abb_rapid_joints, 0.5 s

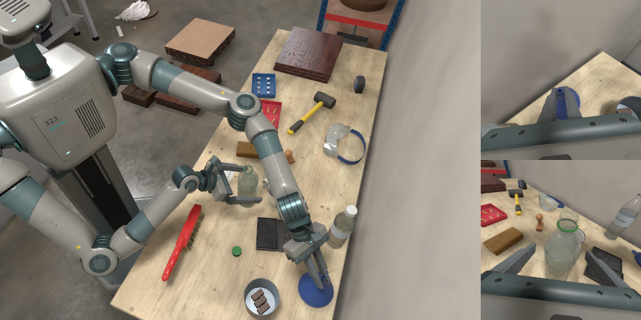R joints 44 -2 -65 101 -157 63 21, 571 292 103, 44 72 -55, 85 -52 0, 128. L joints 82 21 -94 55 -112 43 30, 938 158 95, 63 -16 -76, -25 -97 0, 18. Torso joints 801. Camera 929 -222 1056, -38 48 -79, 78 62 0
T_ROB_R: MoveAbsJ [43.9,-1.8,-64.6,100.7,-156.7,62.7,21.5], vmax, fine, tool0;
T_ROB_R: g_MoveTo 127.8;
T_ROB_L: MoveAbsJ [81.8,20.6,-93.8,54.6,-111.8,42.6,29.6], vmax, fine, tool0;
T_ROB_L: g_MoveTo 18.2;
Set_torso [801.4];

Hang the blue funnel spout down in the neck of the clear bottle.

T_ROB_R: MoveAbsJ [44.3,-0.9,-64.0,103.7,-156.1,65.1,22.2], vmax, fine, tool0;
T_ROB_L: MoveAbsJ [83.7,21.4,-93.5,56.3,-110.8,44.7,29.7], vmax, fine, tool0;
T_ROB_L: g_MoveTo 11.4;
